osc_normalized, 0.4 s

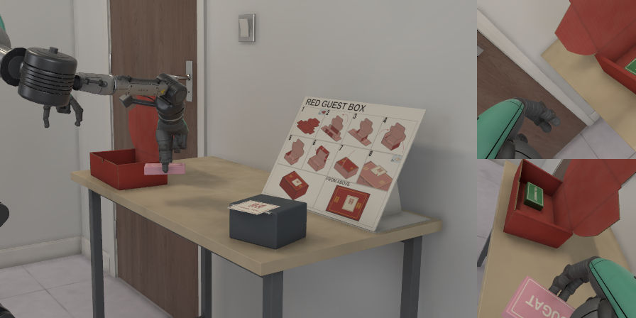R 491 -299 847, 0 -1 -100, 51 86 -1, 45, tips 15 15 124, 24 75 126, 7 75 125, -10 42 56, -22 42 51. L 441 275 894, 1 -1 -100, -98 18 -1, 79, tips 15 0 124, 24 -94 125, 7 -94 125, -10 -40 66, -21 -39 59. Base. Camera -263 -1647 1146, 58 80 -18, 81 -59 1

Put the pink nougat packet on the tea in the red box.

[-0.053, 0.533, 0.064, -0.008, -0.005, -0.441, 0.39, 0.000, 0.000, 0.000, 0.000, 0.000, 0.000, 0.000, 0.000, 0.000, 0.000, 0.000, 0.000, 0.000, 0.000, 0.000, 0.000, 0.000, 0.000, 0.000, 0.000, 0.000, -0.65, 0.000, 0.000, 0.000, 0.000, 0.000, 0.000, 0.000, 0.000, 0.000, 0.000, 0.000, 0.000, 0.000, 0.000, 0.000, 0.000, 0.000, 0.000]
